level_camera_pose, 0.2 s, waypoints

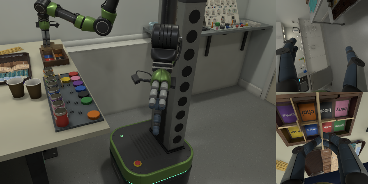R -543 460 1361, 1 98 -19, 42 -18 -89, 0, tips 0 -8 144, 12 7 146, -12 6 146. L 58 354 487, -14 45 -88, 7 89 45, 126, tips 0 75 145, 12 -74 147, -12 -74 147. Base. Camera 1306, 1 50 87, 100 -3 0
R364615590501598481542482411000t500500500i500500500m500500500 L514588372486545412507589545126t500500500i500500500m500500500 B500500500

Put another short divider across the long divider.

R364618590501598481542483411000t500530480i500475485m500474484 L514588372486546412507589546126
